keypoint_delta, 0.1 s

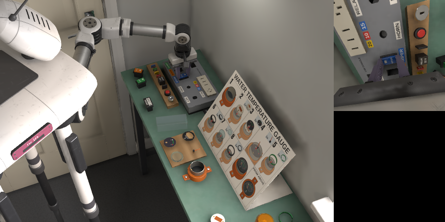R 24 1449 1458, 0 100 -1, -93 0 -36, 33. Base. Camera 1514, -2 76 65, 100 3 0

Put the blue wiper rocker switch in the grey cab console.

R500501500491501497510501504 B500500500
